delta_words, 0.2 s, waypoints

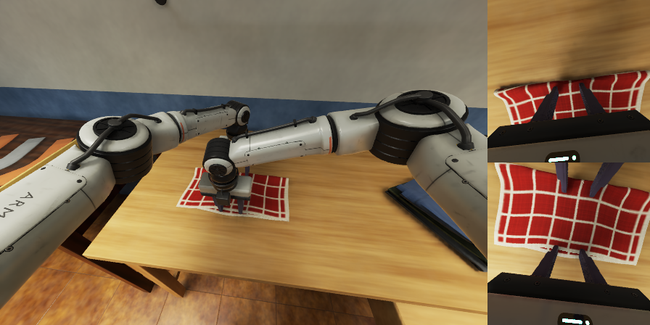R -42 468 294, 2 99 16, 99 0 -13, 54. L -21 469 444, 0 100 0, 99 0 -13, 54. Base. Head 0 42. Camera 1287, 0 67 74, 100 0 0

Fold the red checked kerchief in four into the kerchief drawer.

R down 5 near 2 L down 2 tipaway 0 B500500500 E501500
